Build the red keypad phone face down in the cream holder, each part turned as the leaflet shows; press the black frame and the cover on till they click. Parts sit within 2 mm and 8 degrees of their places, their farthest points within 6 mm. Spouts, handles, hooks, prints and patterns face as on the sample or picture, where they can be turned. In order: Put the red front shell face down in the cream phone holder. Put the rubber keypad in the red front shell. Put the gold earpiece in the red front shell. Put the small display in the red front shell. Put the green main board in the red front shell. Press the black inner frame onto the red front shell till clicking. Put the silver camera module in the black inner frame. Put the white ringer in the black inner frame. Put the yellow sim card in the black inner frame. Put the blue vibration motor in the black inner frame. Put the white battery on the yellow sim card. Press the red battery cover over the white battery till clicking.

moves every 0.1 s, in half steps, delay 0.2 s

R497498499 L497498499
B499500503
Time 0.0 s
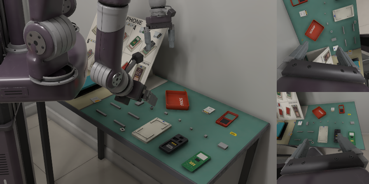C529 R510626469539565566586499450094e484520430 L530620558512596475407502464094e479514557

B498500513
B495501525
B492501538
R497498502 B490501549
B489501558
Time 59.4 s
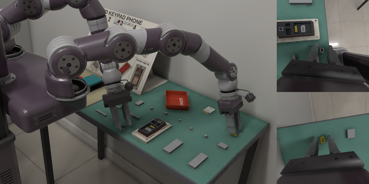C529 R601675497527593477435500424033e529585489 L497672492527586456415500447033e455559520

hold
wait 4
L497506499499502498489
L496514498
L497514499
L499510498
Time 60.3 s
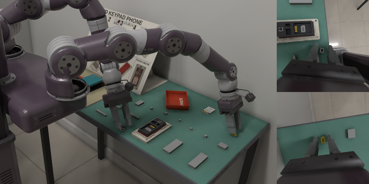C529 R601675497527593477435500424033e529585490 L497672492527586456415500447027e455559520

L497506499
L497504499500502500490
hold
L497498499
L497492499
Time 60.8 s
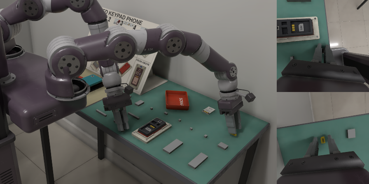C529 R601675497527593477435500424033e529585490 L497675491527585456415500448013e456562520

L500482500502498499500
L511466503502496499500
L527454507500492500500
L564454518500482500500
L596464524500474500500
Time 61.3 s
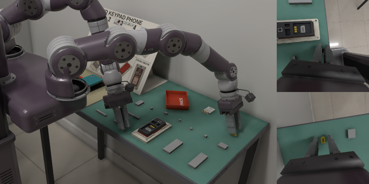C529 R601675497527593477435500424033e529585490 L498672491528586456415501447013e455559520

L607482527500470500500
L600496526500470500500
L571506518499478498500
L541512510501488497500
L519510505501494497500
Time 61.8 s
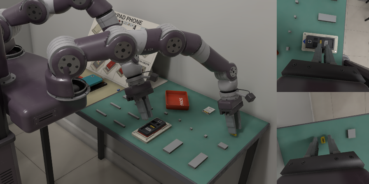C529 R601675497527593477435500424033e529585490 L521665497535586463429499430013e457561522

L505504501
hold
hold
hold
hold
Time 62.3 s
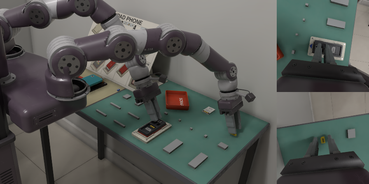C529 R601675497527593477435500424033e529585490 L527667499538586465433500426013e459566523

L496500500
hold
hold
hold
L496502498500502500500
L496508498
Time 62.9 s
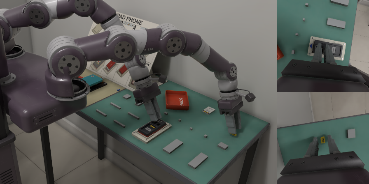C529 R601675497527593477435500424033e529585490 L527667499538586465433500426013e459566523

L496508498500502500500
L497506499
L496504500
L496504500500500500505
hold
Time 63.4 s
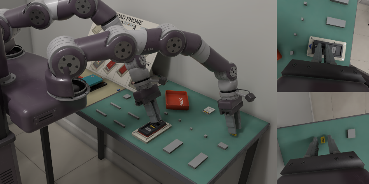C529 R601675497527593477435500424033e529585490 L527669498538586465432500427013e460568522

hold
hold
L497498499
L497492499
R497496499500500500473 L497482502
R504498495 L489470513499498498500
